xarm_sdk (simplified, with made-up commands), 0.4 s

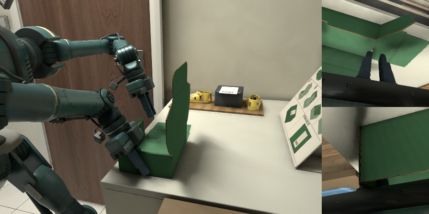R 497 -12 19, 53 -2 -85, 5 100 0, 6. L 455 206 93, 38 -10 -92, 4 100 -9, 16. Base. Camera 670 -524 382, -23 92 -33, 97 23 -3
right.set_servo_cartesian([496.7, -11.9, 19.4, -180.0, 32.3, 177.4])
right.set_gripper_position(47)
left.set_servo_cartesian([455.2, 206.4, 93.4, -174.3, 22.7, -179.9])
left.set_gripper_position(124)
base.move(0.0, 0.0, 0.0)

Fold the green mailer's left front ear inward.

right.set_servo_cartesian([497.6, -9.9, 10.4, -180.5, 32.2, 177.5])
right.set_gripper_position(40)
left.set_servo_cartesian([389.9, 223.0, 84.4, -167.1, 1.7, -181.1])
left.set_gripper_position(0)
base.move(0.0, -0.1, 0.0)
